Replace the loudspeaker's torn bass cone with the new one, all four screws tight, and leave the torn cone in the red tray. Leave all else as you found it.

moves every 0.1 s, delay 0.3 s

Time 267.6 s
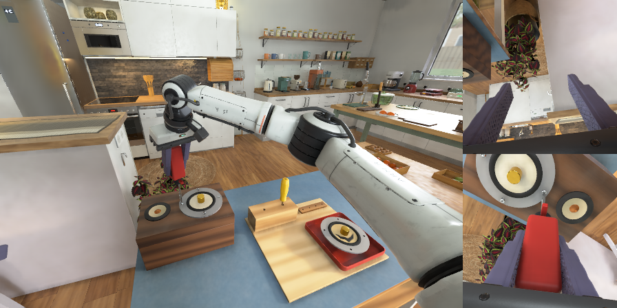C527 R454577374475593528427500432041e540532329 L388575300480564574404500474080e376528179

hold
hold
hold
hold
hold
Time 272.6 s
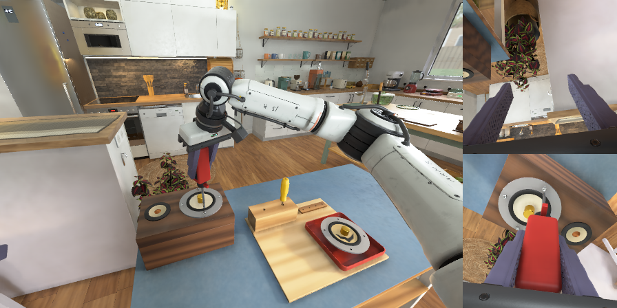C527 R476572364474593527427500432041e564530330 L388575300480564574404500474080e377528179

R500511500
R500507500
R500505500
R500505500
R500507500
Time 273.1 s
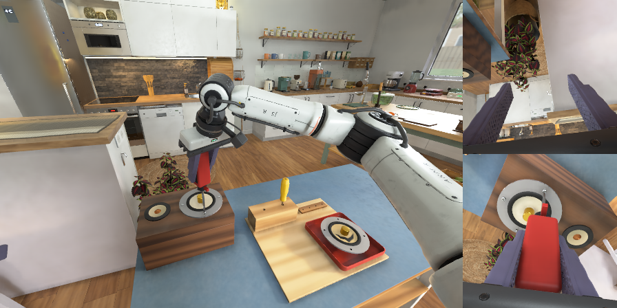C527 R476576364474593527427500432041e564532330 L388575300480564574404500474080e376528179

R500510500
hold
hold
R500510501
hold
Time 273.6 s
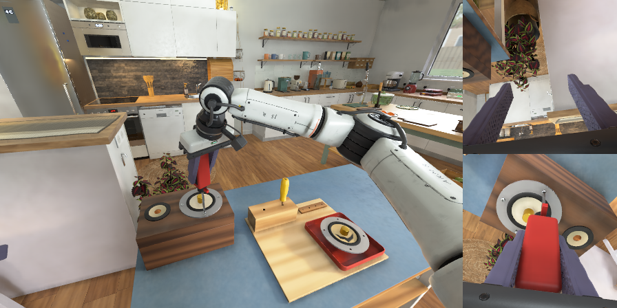C527 R476577364474592528427500432041e564532331 L388575300480564574404500474080e376528179

R500510501
hold
R500510501
hold
R500510501
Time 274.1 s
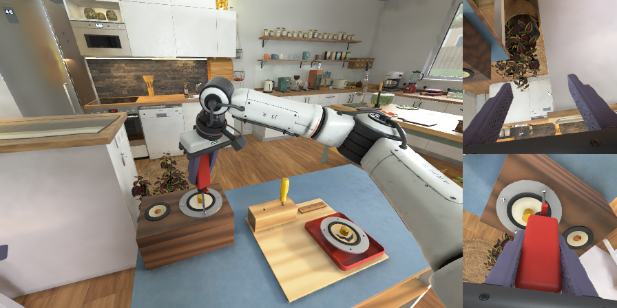C527 R476577364474592528427500432041e564533331 L388575300480564574404500474080e376528179

hold
R500510501
hold
R500511501
hold
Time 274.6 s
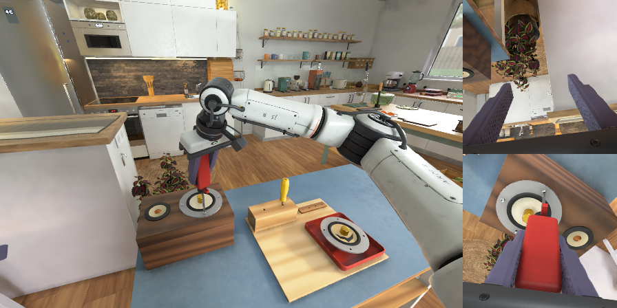C527 R476577364474593528427500432041e565533331 L388575300480564574404500474080e376528179

hold
hold
hold
hold
hold
